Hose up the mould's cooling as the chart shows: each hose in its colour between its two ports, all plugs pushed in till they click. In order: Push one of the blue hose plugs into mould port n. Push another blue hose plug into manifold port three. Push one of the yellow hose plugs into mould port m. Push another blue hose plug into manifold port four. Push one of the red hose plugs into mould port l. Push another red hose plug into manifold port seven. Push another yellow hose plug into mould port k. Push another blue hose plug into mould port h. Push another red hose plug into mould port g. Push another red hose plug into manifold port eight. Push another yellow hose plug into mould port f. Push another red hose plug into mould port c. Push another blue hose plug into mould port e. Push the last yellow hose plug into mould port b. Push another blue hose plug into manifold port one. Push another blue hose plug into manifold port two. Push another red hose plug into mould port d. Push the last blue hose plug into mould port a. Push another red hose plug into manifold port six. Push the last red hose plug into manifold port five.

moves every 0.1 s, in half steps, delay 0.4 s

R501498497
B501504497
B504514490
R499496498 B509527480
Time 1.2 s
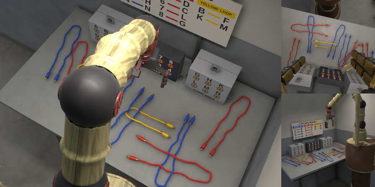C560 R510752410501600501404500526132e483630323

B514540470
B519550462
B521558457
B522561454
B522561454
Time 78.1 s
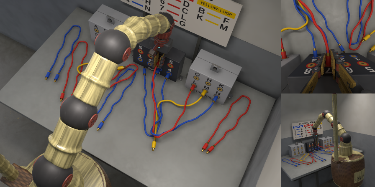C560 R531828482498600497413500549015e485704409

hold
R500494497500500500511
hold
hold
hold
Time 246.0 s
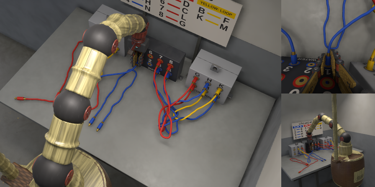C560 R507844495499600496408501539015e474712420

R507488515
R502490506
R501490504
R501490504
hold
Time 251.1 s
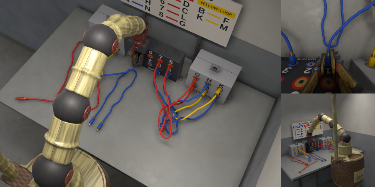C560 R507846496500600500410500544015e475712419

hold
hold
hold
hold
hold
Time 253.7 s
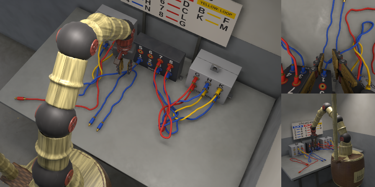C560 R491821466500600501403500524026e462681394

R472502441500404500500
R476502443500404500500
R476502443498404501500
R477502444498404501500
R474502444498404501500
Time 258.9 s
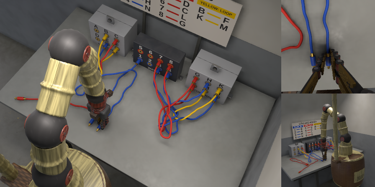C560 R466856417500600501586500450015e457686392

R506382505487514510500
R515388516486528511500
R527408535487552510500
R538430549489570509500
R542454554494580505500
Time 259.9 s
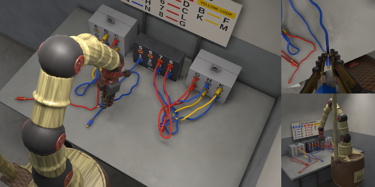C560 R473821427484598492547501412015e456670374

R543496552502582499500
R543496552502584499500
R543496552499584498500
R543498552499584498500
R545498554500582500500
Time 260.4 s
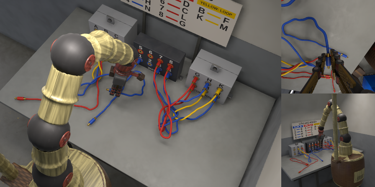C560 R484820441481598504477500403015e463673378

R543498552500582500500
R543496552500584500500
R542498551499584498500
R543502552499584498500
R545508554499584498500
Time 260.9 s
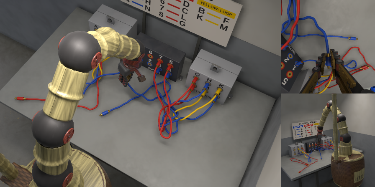C560 R495820455488598515418499443015e466676382

R546520556494582499500
R545534554493578501500
R536564546487562503500
R527586535484540505500
R517590522485520507500
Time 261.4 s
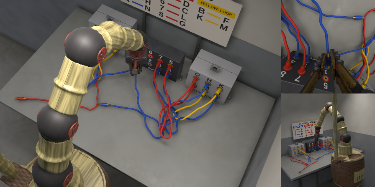C560 R506822469501598517401499512015e469680389

R512574516489506506500
R511546514494502505500
R511524514497500502500
R509506511
hold
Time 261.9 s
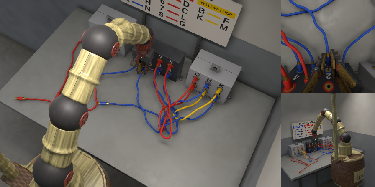C560 R513838480502600505413499549015e476698407

hold
hold
hold
hold
hold
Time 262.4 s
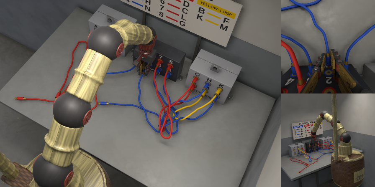C560 R515846483500600501413499549015e479706412

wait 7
R504494505498500501500
R509494511497500500500
R511494514
R507496509
R505496506
R504496505
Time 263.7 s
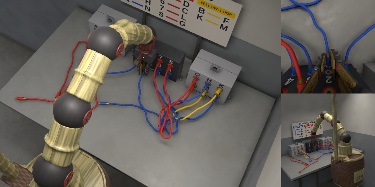C560 R516845484499600501413499549015e479706412

R504496505
R505496503
R504496502
hold
hold
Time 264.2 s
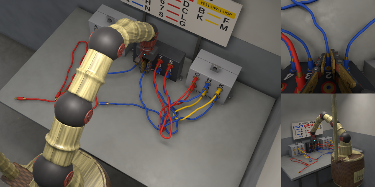C560 R517845486500600500413500549015e480708414

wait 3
R505494506
R508494514
R514492522
R517490528
hold
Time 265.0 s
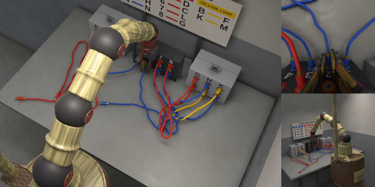C560 R518845487500600500413500549015e480709414

hold
R504492505
R499494496
R498496494
hold
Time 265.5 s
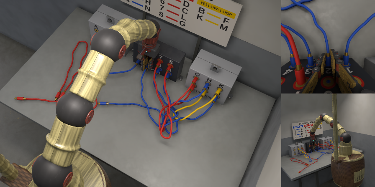C560 R519845489499600497413500549015e481713417

hold
hold
R499494496500500500511
hold
hold
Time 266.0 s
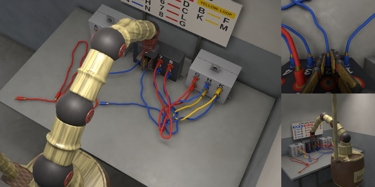C560 R519845489500600500413500549015e481711415

hold
hold
hold
hold
hold
hold
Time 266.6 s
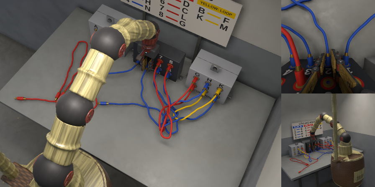C560 R519845489500600500413500549021e480710415

hold
hold
hold
hold
R499496496
hold
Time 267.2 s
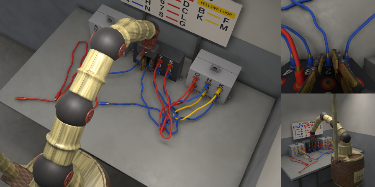C560 R519845489500600500413500549026e480710415

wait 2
R503476498
R502450496
R498416491
R491396479
R484388467
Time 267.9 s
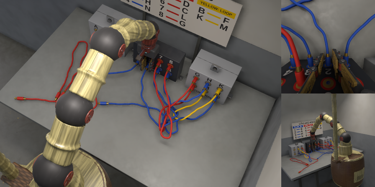C560 R518845489500600500413500549026e480710415

R475396451
R463424430
R452452413498498501500
R438478404498488501500
R429490409498476501500
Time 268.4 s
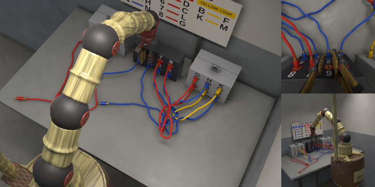C560 R517826486500600500413500549026e476697407

R415500424498450501500
R406502444498428501500
R405502465498412501500
R408502480498408501500
R413502489500406503500
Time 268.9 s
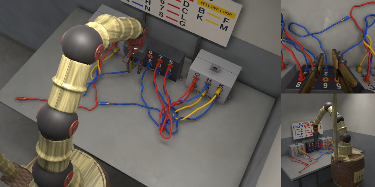C560 R502815464501600501408500539026e467680391

R415502492500406503500
R417502494500406503500
R415502495500406503500
R416502497501406502500
R416500497501406502500
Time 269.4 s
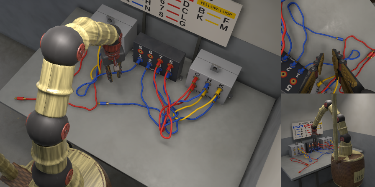C560 R478816457500600500407500463026e455675385

R417500494501406502500
R417502494500406503500
R418502496500406503500
R418502496501406502500
R418502496501406502500
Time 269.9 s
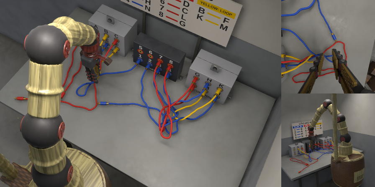C560 R457817457501600500464500407026e446673384

R418504496501406502500
R416516497500406503500
R419532497500408503500
R429558497500420503500
R444580496501436502500
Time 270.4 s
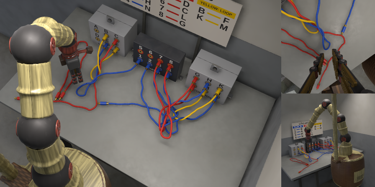C560 R436819457501600500544500410026e437673384

R466586496501460502500
R486576495501482502500
R499556496
R502540496501500502500
R502518496
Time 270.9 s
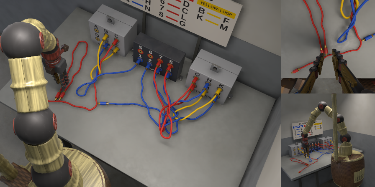C560 R417832457501600500591499459026e428679392

R500504497
hold
hold
hold
R506506511501502502497
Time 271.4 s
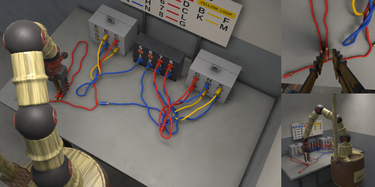C560 R417844456500600500593500463026e426687400

R511516524
R515528532500502500500
R515534532500504500500
R512534521
R507530509
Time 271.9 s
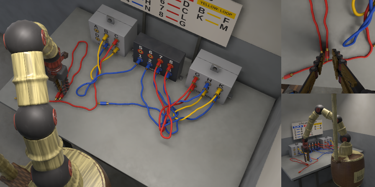C560 R417845458500600500593501462026e426687401

R503520500
R499514496
R491504489
R484502477
R483500468
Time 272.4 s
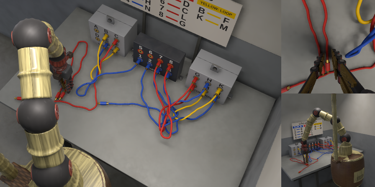C560 R420854464499600500592500461023e427695409

R485496468
R493496478
hold
hold
hold
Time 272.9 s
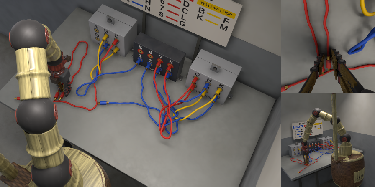C560 R417856460500600500592500461023e425695408

hold
hold
R501500492
R502502486502500499477
R502502486
hold
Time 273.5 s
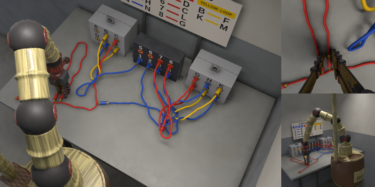C560 R416856458499600500592501461023e425695408

hold
hold
hold
hold
hold
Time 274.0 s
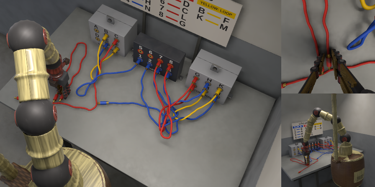C560 R416856457500600501592500461023e424694407

hold
hold
R500478497
R502454499498506501500
R503434513498532501500
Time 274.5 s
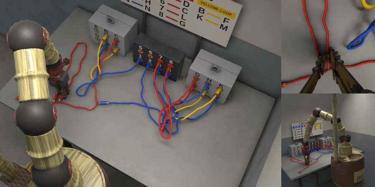C560 R416856457500600501592500461015e424694407

R504434525495558504500
R504450538494576505500
R506470543492582506500
R510478548494586505500
R512470554496586508500
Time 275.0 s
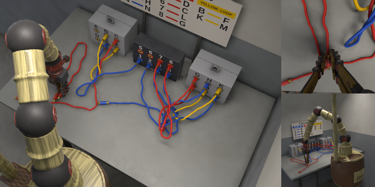C560 R416849458499600500588501453015e425690403

R515458562499584508500
R518450565500584510500
R521448572500584510500
R522452574500584510500
R529464573501584507500
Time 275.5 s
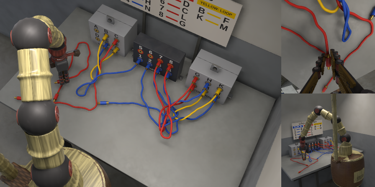C560 R418841468494600497544500410015e430689405

R533476571502586503500
R540490568503586500500
R543500565502586499500
R546510563499586498500
R546516558498586497500
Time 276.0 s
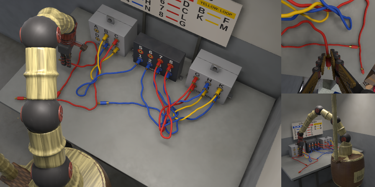C560 R423830486485599504472499404015e435689407

R542516551496584495500
R539510543495584497500
R532506531495586497500
R526504523494586499500
R520514522493584501500
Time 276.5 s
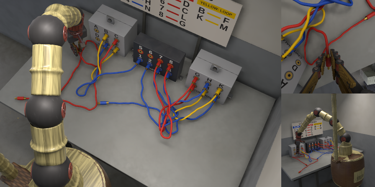C560 R434831505492599513410499456015e438696414

R520530522490578503500
R518552524485552504500
R517560525488522504500
R516546523494504505500
R515522519
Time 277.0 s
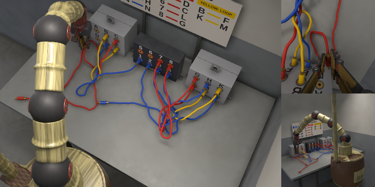C560 R442834514502600509404499527015e439704421

R510500513501500502500
hold
hold
hold
hold
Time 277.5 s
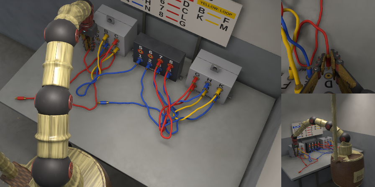C560 R446846520499600500413500549015e442719431

hold
hold
R506492505500502500500
R513490513
R514490515
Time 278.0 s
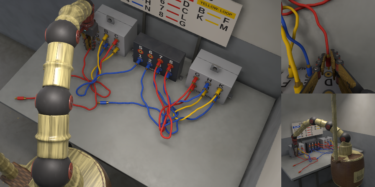C560 R446846521499600500413500549015e442720431

R510496510
R505496506
R504494505
R504494505
R505494503
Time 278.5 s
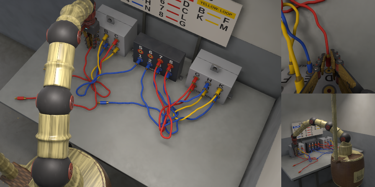C560 R448845523499600500413500549015e443722432

R504496502
hold
hold
R505496506
R510494513
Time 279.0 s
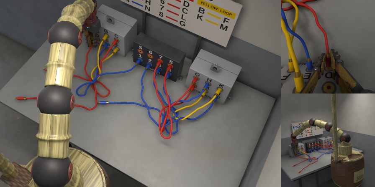C560 R449845525499600500413500549015e443724433

R516492523
R518490526502500499500
R517490525
hold
R505492506
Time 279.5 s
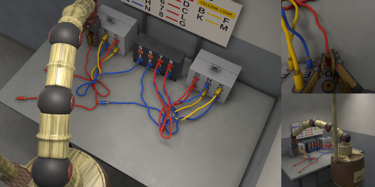C560 R450845526499600499413500549015e444726434

R500496497
R498496494506502498500
hold
hold
R502494496500500500511
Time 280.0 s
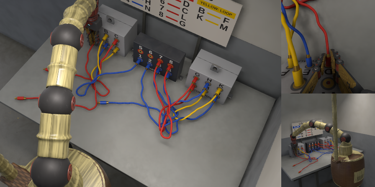C560 R451845528499600498413500549015e445730435

hold
hold
hold
hold
hold
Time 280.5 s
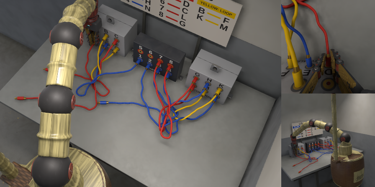C560 R450845528500600499413500549015e444727434

hold
hold
R498474494
R498448491
R495412487
R493394475502498499500
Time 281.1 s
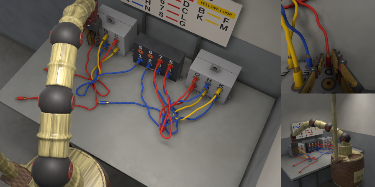C560 R451845528500600499413500549026e444726434

R492388461502488499500
R498400438500472500500
R509430414498450501500
R520458396498430501500
R529484384497418500500
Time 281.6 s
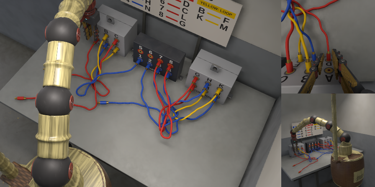C560 R449828524500600501413500548026e443716429

R532496381497412500500
R532504381497410500500
R532506381498410501500
R532504381498412501500
R532504381500412500500
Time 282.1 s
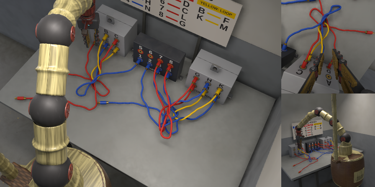C560 R453816501500600501400500497026e444693412

R532504381499412498500
R530506383499412498500
R531516387497414500500
R530534393497418500500
R524562410497432500500
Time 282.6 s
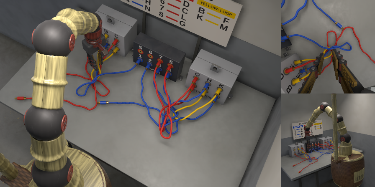C560 R461818472500600502431501428026e447680395

R518582432500450500500
R510588461500470500500
R505578481
R501556494499496498500
R499538496
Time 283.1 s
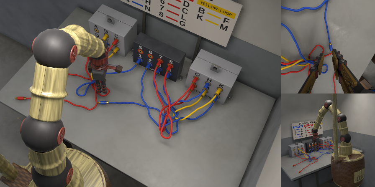C560 R468828447500600501491501400026e450675384

R500516497
hold
hold
hold
hold
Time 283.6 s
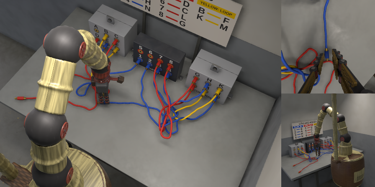C560 R469845444500600500501500400026e454684393

R501510502501498502500
R502522506501496502500
R503536508500496500500
R503538508502496499500
R501536502
R502526499
